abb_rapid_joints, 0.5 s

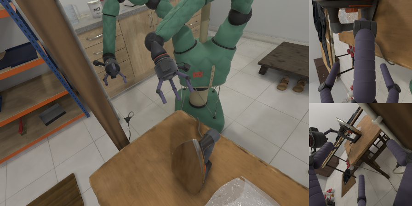R joints 67 21 20 99 80 81 39, 431 -495 819, 89 46 -7, 42 -86 -29, 102. L joints -46 46 36 49 105 -69 -120, 631 -168 859, 71 38 -59, -8 -79 -60, 102. Torso joints 28. Camera 1012 -160 1227, -69 -18 -70, -12 98 -14
T_ROB_R: MoveAbsJ [67.0,20.6,20.3,99.0,80.4,81.2,38.9], vmax, fine, tool0;
T_ROB_R: g_MoveTo 101.9;
T_ROB_L: MoveAbsJ [-45.6,46.2,36.4,49.5,105.3,-68.7,-119.9], vmax, fine, tool0;
T_ROB_L: g_MoveTo 101.9;
Set_torso [28.3];

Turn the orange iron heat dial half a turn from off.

Stop;
